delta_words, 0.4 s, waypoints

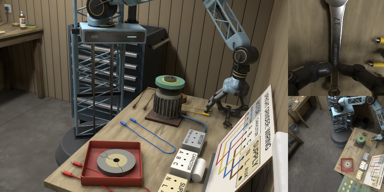R 430 559 1137, -8 100 3, -94 -8 33, 9, tips 0 -18 159, 30 95 176, 0 14 161, -30 94 176. Base. Camera 575, 3 40 91, 100 -7 0

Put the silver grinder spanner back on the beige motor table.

R down 8 tipaway 0 open 1t500499500i500500500m500501500r500501500 B500500500
